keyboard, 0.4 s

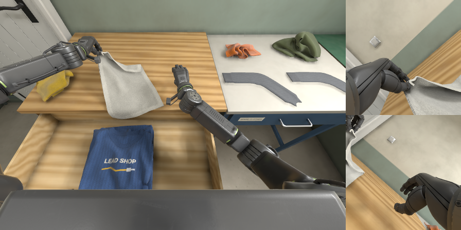R 11 440 503, -16 64 75, -14 -77 63, 32, tips 13 17 104, 18 62 105, 4 61 105, -11 62 102, -23 63 92. L -347 368 594, 0 82 57, 0 57 -82, 2, tips 13 -29 106, 18 -44 106, 3 -44 106, -11 -39 103, -23 -40 92. Base. Head 0 57. Camera 639, 0 84 54, 100 0 0

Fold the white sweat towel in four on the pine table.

R> x1 L> d16 r1 s2 x2 B 1 16 0.0
